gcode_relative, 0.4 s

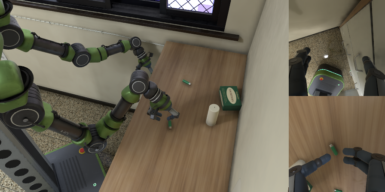R 557 -301 930, 11 -7 -99, -68 72 -13, 26, tips 0 -22 130, 12 21 130, -12 21 130. L 715 224 658, 6 -2 -100, 39 -92 4, 126, tips 0 75 145, 12 -74 147, -12 -74 147. Camera 241 -862 1869, 24 59 -77, 90 -44 -5

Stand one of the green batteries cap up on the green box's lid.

T1 G91 G1 X11.1 Y-3.2 Z-21.8 A2.1 B4.4 C6.2 S26.8
